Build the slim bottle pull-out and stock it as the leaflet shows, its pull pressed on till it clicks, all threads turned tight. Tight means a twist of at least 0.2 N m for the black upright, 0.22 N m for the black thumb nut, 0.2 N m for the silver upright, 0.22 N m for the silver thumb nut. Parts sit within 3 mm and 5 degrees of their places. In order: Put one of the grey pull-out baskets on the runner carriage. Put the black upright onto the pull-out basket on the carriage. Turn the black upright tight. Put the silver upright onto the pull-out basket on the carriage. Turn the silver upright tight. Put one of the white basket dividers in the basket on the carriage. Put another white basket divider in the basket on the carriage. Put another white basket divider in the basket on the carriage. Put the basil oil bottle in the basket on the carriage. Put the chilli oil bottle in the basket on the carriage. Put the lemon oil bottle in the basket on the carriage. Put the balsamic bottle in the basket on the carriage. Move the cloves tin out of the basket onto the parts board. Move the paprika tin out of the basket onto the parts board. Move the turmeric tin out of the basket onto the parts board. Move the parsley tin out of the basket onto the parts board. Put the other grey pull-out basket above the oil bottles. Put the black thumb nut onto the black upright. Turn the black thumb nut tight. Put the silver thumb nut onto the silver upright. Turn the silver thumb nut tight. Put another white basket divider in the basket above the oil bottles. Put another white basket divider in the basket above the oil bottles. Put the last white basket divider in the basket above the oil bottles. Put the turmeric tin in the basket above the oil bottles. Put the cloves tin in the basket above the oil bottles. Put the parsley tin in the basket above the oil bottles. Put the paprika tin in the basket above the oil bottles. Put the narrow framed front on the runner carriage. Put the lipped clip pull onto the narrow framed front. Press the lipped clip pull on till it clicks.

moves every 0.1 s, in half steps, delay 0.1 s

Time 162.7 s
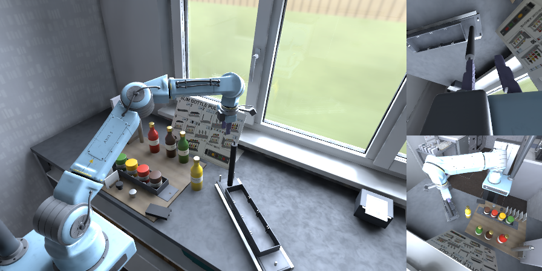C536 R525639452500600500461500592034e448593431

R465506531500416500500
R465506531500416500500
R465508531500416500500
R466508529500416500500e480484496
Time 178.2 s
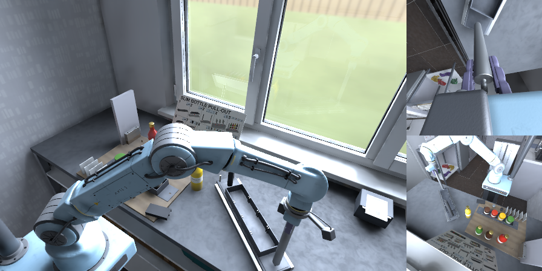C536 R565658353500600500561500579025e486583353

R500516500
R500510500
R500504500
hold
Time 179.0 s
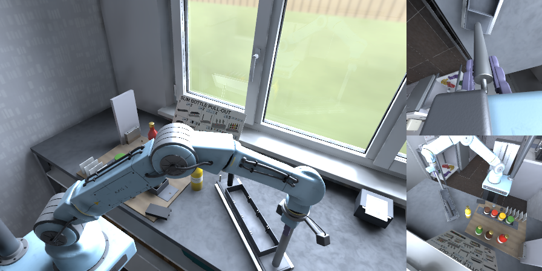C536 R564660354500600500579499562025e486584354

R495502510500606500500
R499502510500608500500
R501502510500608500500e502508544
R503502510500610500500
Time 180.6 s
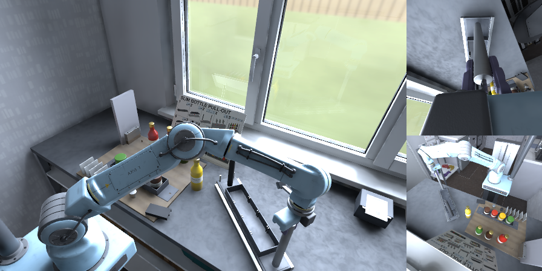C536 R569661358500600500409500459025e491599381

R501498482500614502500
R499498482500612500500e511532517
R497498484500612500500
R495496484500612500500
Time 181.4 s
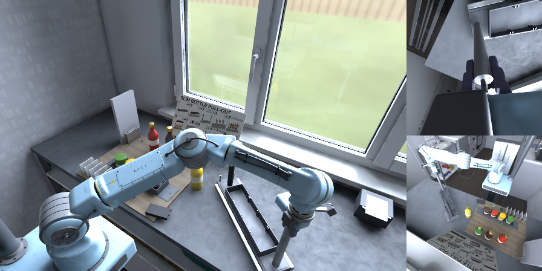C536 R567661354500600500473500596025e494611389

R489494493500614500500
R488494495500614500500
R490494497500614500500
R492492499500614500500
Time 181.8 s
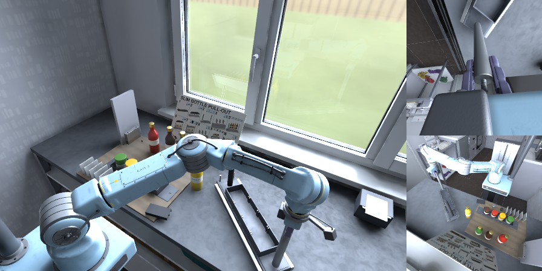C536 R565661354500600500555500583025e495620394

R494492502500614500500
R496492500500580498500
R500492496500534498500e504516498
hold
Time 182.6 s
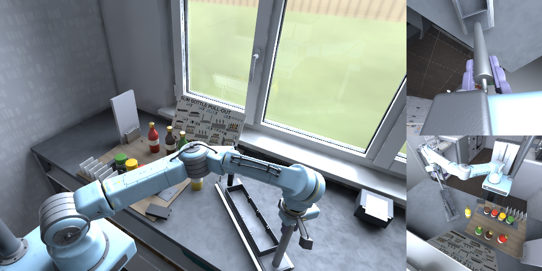C536 R563661355500600500596500529028e496629397

R502498498500500500500
R500500500
R498500500
R496500498500498500500
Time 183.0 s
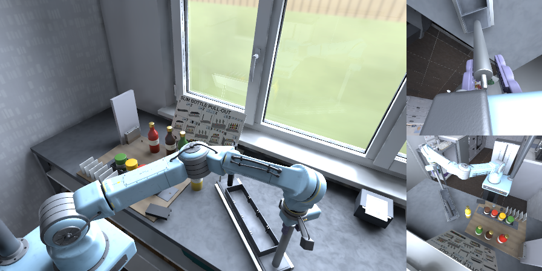C536 R563661355500600500596500529034e496628396

R496500494500464500500
R503500490500418500500
R509500489500392500500
R513502489500386500500
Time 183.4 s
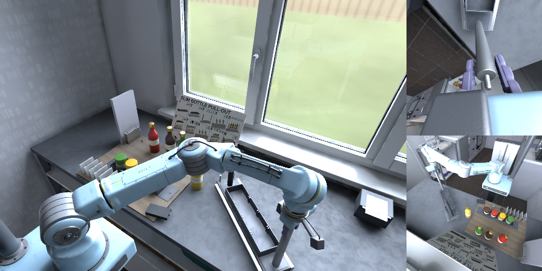C536 R564660353500600500576500565034e495624396

R513502493500386500500e500464478
R514500497500384500500e500466476
R516500499500386500500e500466474
R516498503500384500500e500468474
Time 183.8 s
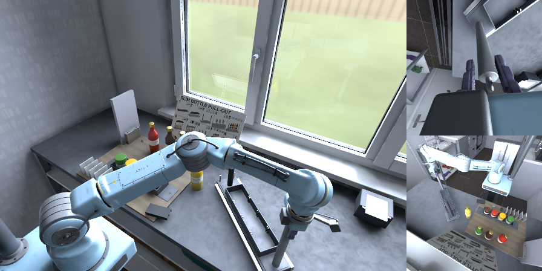C536 R567661352500600500499500600034e495615391

R513500507500384500500
R511500509500384502500
R509500511500386502500
R509500513500386500500
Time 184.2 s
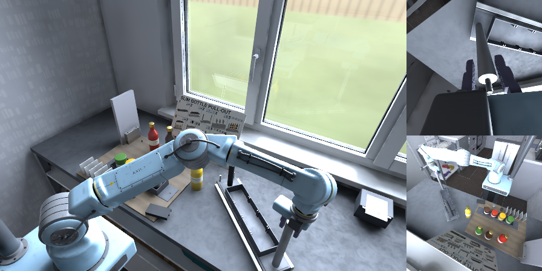C536 R569661353499600500422499562034e495608386

R505500516500386500500e493478487
R501500516500386500500e493478491
R497500518500384500500
R493500515500384502500
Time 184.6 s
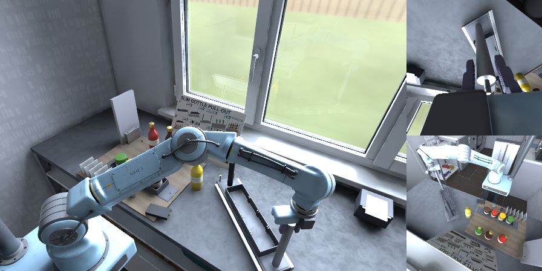C536 R570661357500600500402500480034e493603382

R491500513500384502500
R489502511500384500500
R485500509502386500500
R483500507500384502500e485470483
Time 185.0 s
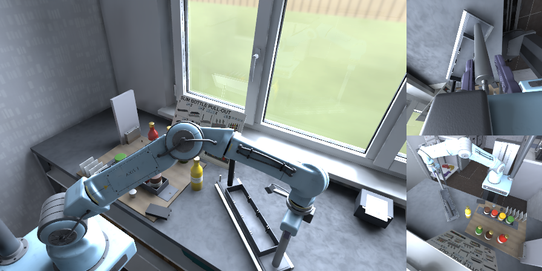C536 R568661359500600500453500412034e490595379

R486500501500386500500e487472483
R484500499500384500500
R484500495500386500500
R487500493500386500500
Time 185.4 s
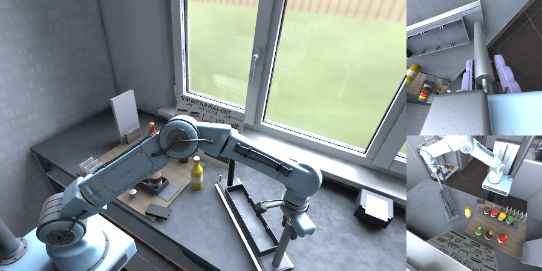C536 R565661359500600500538499408034e487589374

R491500491500386500500
R491498487500388500500
R495498486500390500500
R497500486502390502500
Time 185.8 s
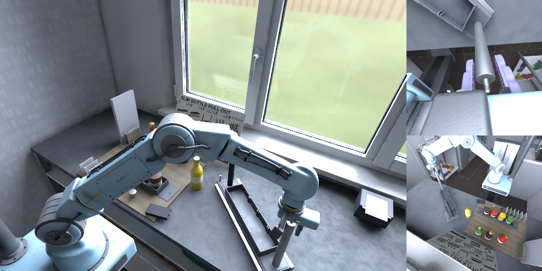C536 R563660357501600500595499469034e485584366

R501500486502392502500e501500466
R505500486500394500500
R507500491500412500500
R506500496500452500500
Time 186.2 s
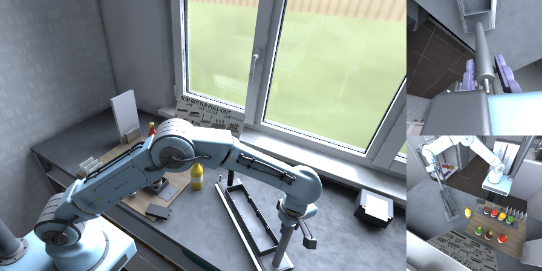C536 R563661354500600500588500547034e485583358

R504500502
R502500502
hold
hold
R502500500500500500466
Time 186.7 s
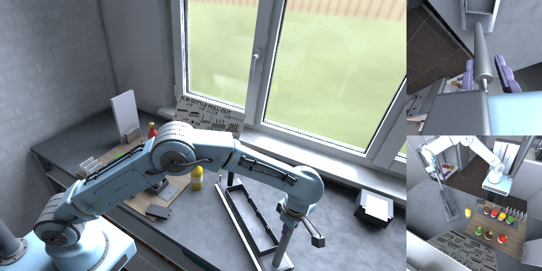C536 R564660354500600500582500558034e486584356

hold
hold
hold
R500500500
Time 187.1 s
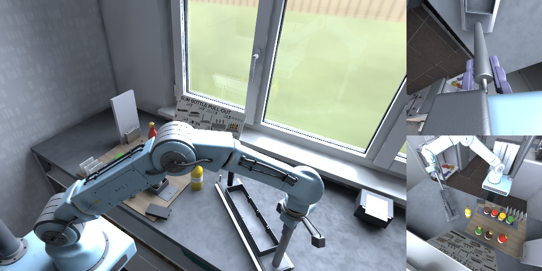C536 R564660354500600500582500558025e486584356

hold
R500500500500504500500
R498500504500538500500
R495500508500582500500
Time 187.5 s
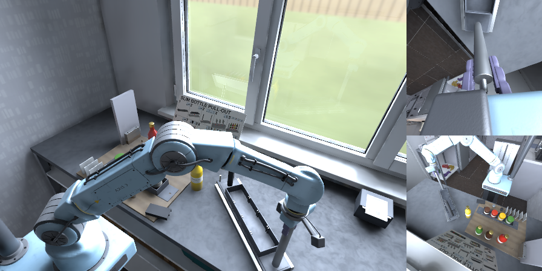C536 R564660354500600500582500557025e486584356

R497500510500602500500
R499500512500608500500
R501500510500610500500
R503500510500608500500
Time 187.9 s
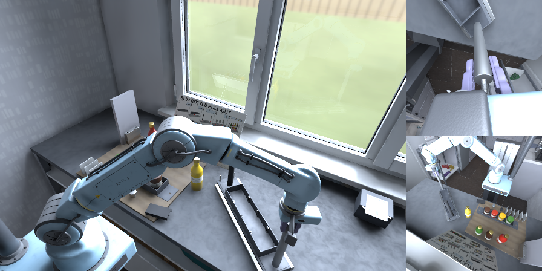C536 R563661356500600500598500479025e486584362

R505500508498608500500
R507500507498614500500e507520543
R510500505498614500500e509524541
R512500503498616500500e511526535
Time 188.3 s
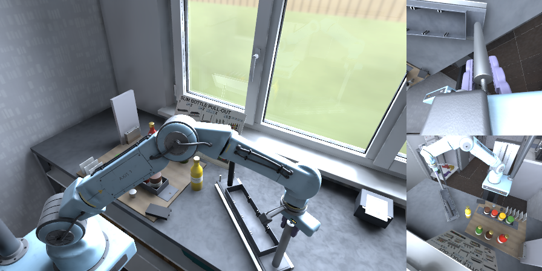C536 R565661359500600500549500413025e487587370

R512500499498612500500e512528531
R512500497498614500500
R513500493498614500500
R513500491498616500500
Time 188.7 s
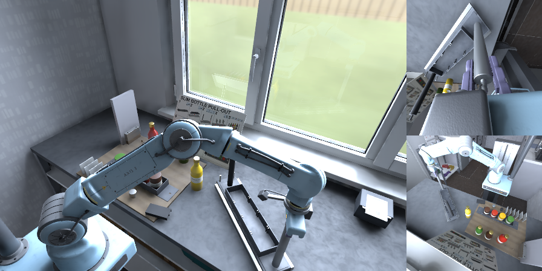C536 R567661359500600501466501406025e489593377

R511500487498614500500
R509500485498614502500
R505498484498612502500
R503498482498614502500e513534517
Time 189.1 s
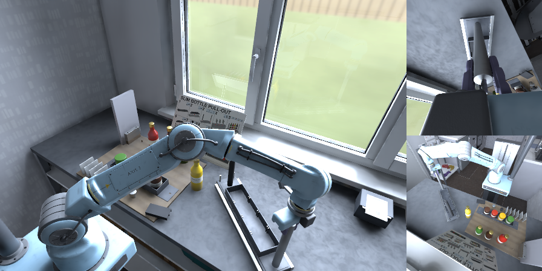C536 R569661358500600501406500465025e492599381

R501498482498616502500
R499498482498614502500
R495498482498612502500
R493498483500614502500
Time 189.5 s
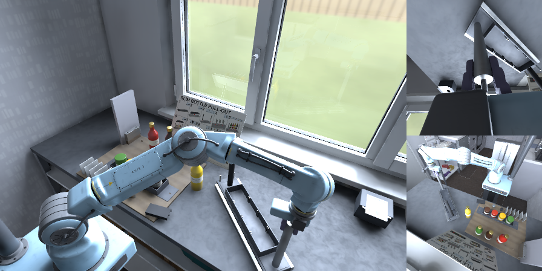C536 R569661355500600501413500550025e494606385

R491496485500614502500
R491496487500614502500e505536518
R489496489500616500500
R489496491500616500500
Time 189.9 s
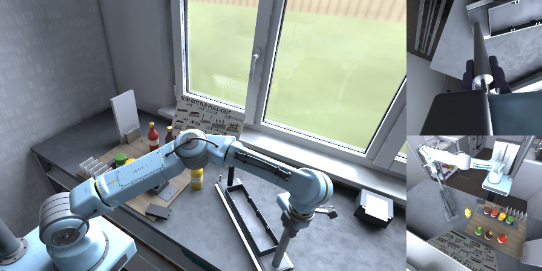C536 R567661354500600501481500598025e494612390

R489496493500614500500
R490494497500614500500
R490494499500616500500e507546515
R492494501500616500500
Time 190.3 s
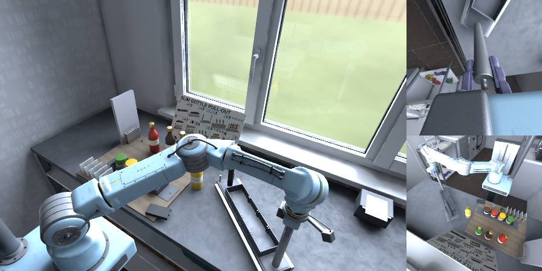C536 R564661354500600500563500578025e495620395

R496494500500590500500
R498494496500544498500
hold
hold
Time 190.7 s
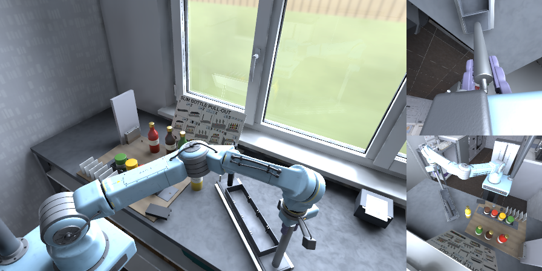C536 R563662355500600500593500536025e496628397

R501494492500500498510
R501494492500500498509
hold
hold
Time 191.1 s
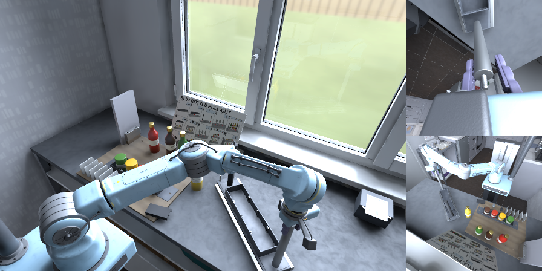C536 R563661354500600500593499536034e496627397

hold
R498500498
R496500498500492500500
R498500494500452502500
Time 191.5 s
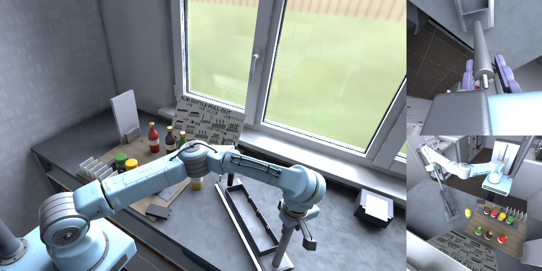C536 R563661354501600500593499537034e496627397

R505502488500408502500
R511500487500390500500
R513500491500386500500e498462478
R514500497500388500500e500468478
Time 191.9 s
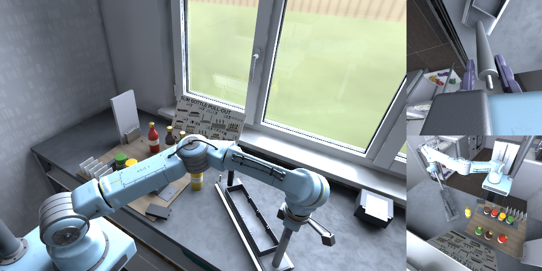C536 R565661352500600501549500587034e495620394

R516500499500388500500e498466476
R516500501500384500500e498464474
R514500505500386500500e498468476
R513500507500386500500e498472476
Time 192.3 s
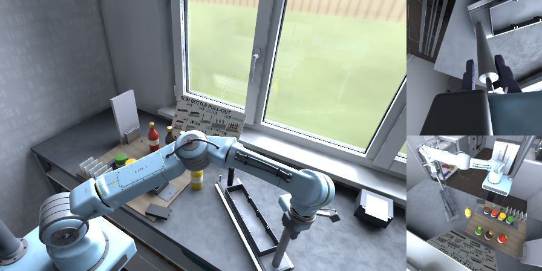C536 R568661352500600500465500594034e495613389

R511500511500384502500e498474476
R509500513500386502500e496474480
R505500514500386500500e495472484
R501502516500386500500e493474487
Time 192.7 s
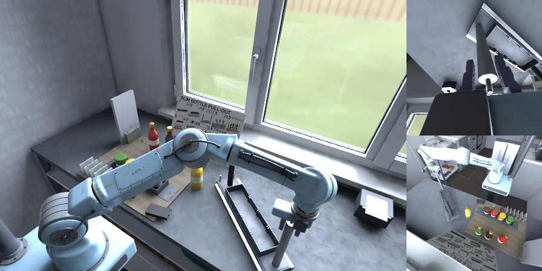C536 R570661354500600500406500533034e494606384

R499500516500388500500e493476489
R497500516500386502500
R493500515500386502500
R489500511500386500500
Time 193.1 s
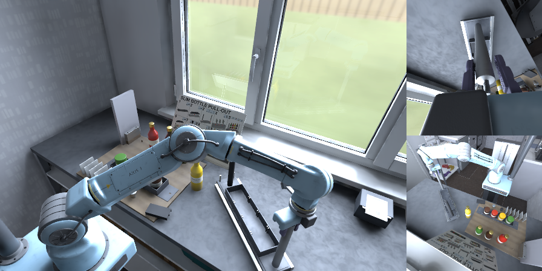C536 R570661358500600500413499450034e492601381

R487500509502386500500
R485500509500386500500
R486500505500386500500
R484498501500388502500e488472479
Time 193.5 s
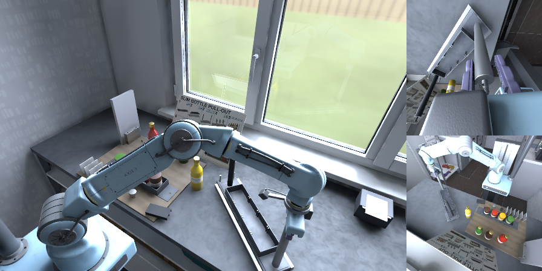C536 R567661360500600500483500402034e489593377

R484500497500388500500e488474477
R486502495500386500500e488474471
R487500491500386500500e491476467
R491498489500388500500
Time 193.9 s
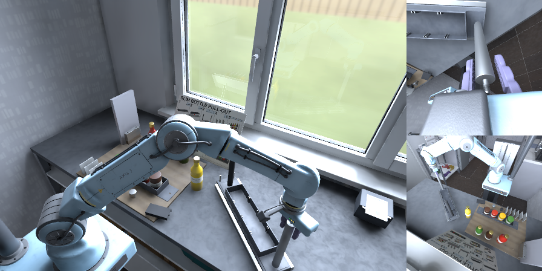C536 R564661359500600500555500416034e486587372

R493500489500392500500
R497498486502392500500
R499500486502392502500
R501500486500392500500
